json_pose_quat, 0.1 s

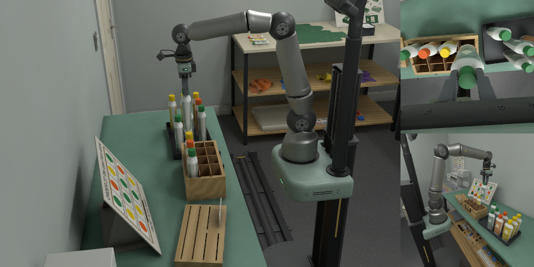R 484 -91 357, 0 0 -100, 0 -100 0, 28. Base. Camera 582 1543 1032, -8 -88 -47, -99 11 -4
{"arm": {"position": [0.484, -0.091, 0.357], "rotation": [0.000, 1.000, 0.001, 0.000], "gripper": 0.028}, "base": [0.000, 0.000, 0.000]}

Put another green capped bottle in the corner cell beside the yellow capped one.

{"arm": {"position": [0.485, -0.091, 0.313], "rotation": [0.000, 1.000, 0.001, -0.001], "gripper": 0.018}}
